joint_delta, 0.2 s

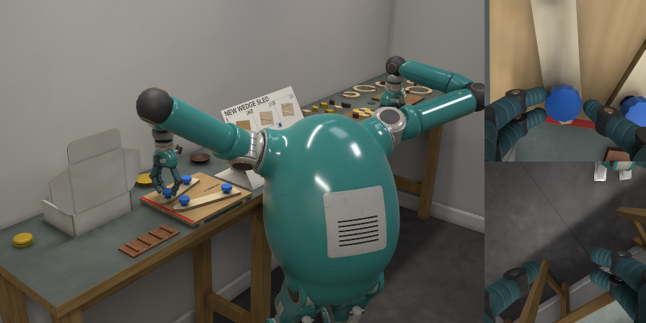R joints 137 119 -100 127 111 -98 -54, 318 -398 168, 0 0 -100, 0 100 0, 49, tips 0 -34 146, 12 32 147, -12 32 147. L joints 66 137 -67 136 -68 61 -125, 251 446 64, -1 -1 -100, -78 -63 1, 35, tips 0 26 145, 12 -26 146, -12 -26 146. Torso joints 437. Base. Camera -1369 654 865, 88 -25 -40, -28 -96 0

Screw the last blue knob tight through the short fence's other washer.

R500500500500500500500501t500500500i500500500m500500500 L467508520502511477762499t500500500i500501500m500500500 B500500500
